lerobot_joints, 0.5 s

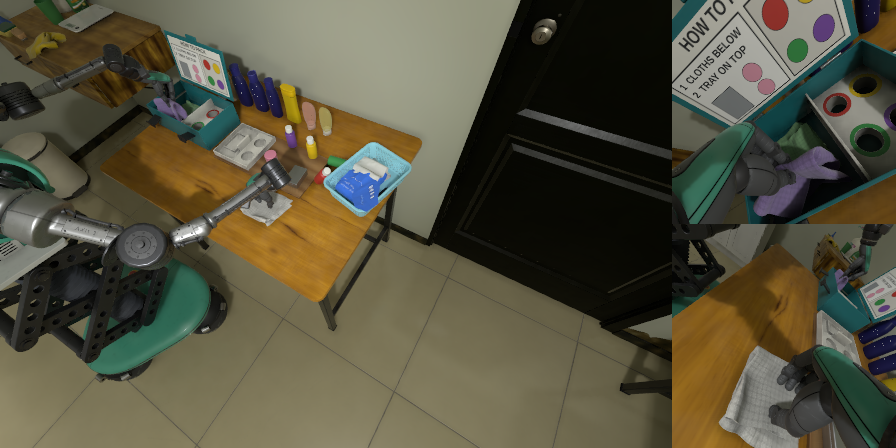R joints 34 63 -11 64 99 -93 -97, 460 -500 744, 1 0 -100, 19 98 0, 28, tips 15 26 124, 21 68 125, 4 68 126, -12 69 122, -28 70 109. L joints 76 18 -60 75 40 -81 42, 650 49 812, -14 2 -99, -99 7 14, 0, tips 15 -39 126, 21 -53 126, 2 -50 125, -13 -47 122, -28 -49 110. Torso joints 171. Base. Camera 97 -1014 1528, 42 30 -86, 47 -88 -7
{"right_j1.pos": 33.5, "right_j2.pos": 62.5, "right_j3.pos": -11.3, "right_j4.pos": 63.6, "right_j5.pos": 98.9, "right_j6.pos": -92.9, "right_j7.pos": -97.0, "right_grip.pos": 29, "right_thumb_x.pos": 14.9, "right_thumb_y.pos": 25.7, "right_thumb_z.pos": 124.3, "right_index_x.pos": 20.8, "right_index_y.pos": 68.2, "right_index_z.pos": 125.1, "right_middle_x.pos": 4.0, "right_middle_y.pos": 68.3, "right_middle_z.pos": 125.5, "right_ring_x.pos": -12.3, "right_ring_y.pos": 68.7, "right_ring_z.pos": 121.7, "right_little_x.pos": -28.0, "right_little_y.pos": 70.5, "right_little_z.pos": 109.4, "left_j1.pos": 76.4, "left_j2.pos": 18.1, "left_j3.pos": -60.5, "left_j4.pos": 74.9, "left_j5.pos": 40.2, "left_j6.pos": -80.6, "left_j7.pos": 42.5, "left_grip.pos": 0, "left_thumb_x.pos": 14.9, "left_thumb_y.pos": -39.0, "left_thumb_z.pos": 125.8, "left_index_x.pos": 21.3, "left_index_y.pos": -52.6, "left_index_z.pos": 126.3, "left_middle_x.pos": 1.8, "left_middle_y.pos": -50.5, "left_middle_z.pos": 125.4, "left_ring_x.pos": -12.7, "left_ring_y.pos": -47.0, "left_ring_z.pos": 121.8, "left_little_x.pos": -27.9, "left_little_y.pos": -48.8, "left_little_z.pos": 109.6, "t1.pos": 171.4, "forward.pos": 0.0, "left.pos": 0.0, "turn_left.pos": 0.0}

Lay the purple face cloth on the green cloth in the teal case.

{"right_j1.pos": 33.5, "right_j2.pos": 62.6, "right_j3.pos": -11.2, "right_j4.pos": 63.7, "right_j5.pos": 99.0, "right_j6.pos": -92.9, "right_j7.pos": -96.9, "right_grip.pos": 29, "right_thumb_x.pos": 15.1, "right_thumb_y.pos": 25.7, "right_thumb_z.pos": 124.3, "right_index_x.pos": 20.7, "right_index_y.pos": 68.0, "right_index_z.pos": 125.4, "right_middle_x.pos": 4.0, "right_middle_y.pos": 68.1, "right_middle_z.pos": 125.5, "right_ring_x.pos": -12.3, "right_ring_y.pos": 68.8, "right_ring_z.pos": 121.7, "right_little_x.pos": -27.9, "right_little_y.pos": 69.9, "right_little_z.pos": 109.4, "left_j1.pos": 76.7, "left_j2.pos": 14.1, "left_j3.pos": -61.1, "left_j4.pos": 64.8, "left_j5.pos": 39.3, "left_j6.pos": -74.8, "left_j7.pos": 39.1, "left_grip.pos": 0, "left_thumb_x.pos": 20.0, "left_thumb_y.pos": -79.1, "left_thumb_z.pos": 105.1, "left_index_x.pos": 18.7, "left_index_y.pos": -28.7, "left_index_z.pos": 115.1, "left_middle_x.pos": 4.7, "left_middle_y.pos": -39.8, "left_middle_z.pos": 119.7, "left_ring_x.pos": -12.7, "left_ring_y.pos": -47.1, "left_ring_z.pos": 121.8, "left_little_x.pos": -27.8, "left_little_y.pos": -48.8, "left_little_z.pos": 109.6, "t1.pos": 170.9, "forward.pos": 0.0, "left.pos": 0.1, "turn_left.pos": 0.0}
